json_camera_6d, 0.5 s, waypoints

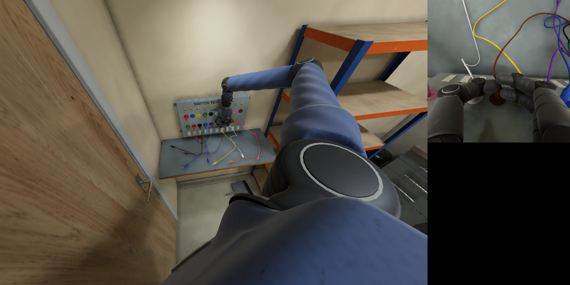R 80 -138 1172, -4 63 77, -98 11 -14, 0, tips 0 -11 159, 15 4 158, -15 14 159. Base. Head -44 46. Camera 910, 0 -69 -73
{"arm": {"position": [0.080, -0.138, 1.172], "rotation": [0.178, 0.766, -0.618, -0.983, 0.115, -0.141], "gripper": 0.000, "thumb": [0.000, -0.011, 0.159], "index": [0.015, 0.004, 0.158], "middle": [-0.015, 0.014, 0.159]}, "base": [0.000, 0.000, 0.000], "head": [-0.772, 0.809]}

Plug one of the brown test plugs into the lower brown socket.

{"arm": {"position": [0.078, -0.148, 1.180], "rotation": [0.175, 0.766, -0.619, -0.984, 0.112, -0.139], "gripper": 0.000, "thumb": [0.000, 0.008, 0.144], "index": [0.015, -0.007, 0.150], "middle": [-0.015, -0.005, 0.150]}, "base": [0.000, 0.000, -0.001], "head": [-0.772, 0.808]}
